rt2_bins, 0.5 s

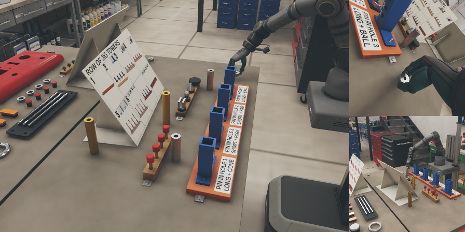R 501 -38 917, 0 0 -100, 87 49 0, 22, tips 12 21 104, 18 55 106, 4 55 106. Base. Camera 426 1294 1521, 23 -81 -54, -96 -27 0

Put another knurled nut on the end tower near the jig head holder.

0 130 141 133 128 128 135 233 128 128 128 128 128 128 128 128 128 128 128 128
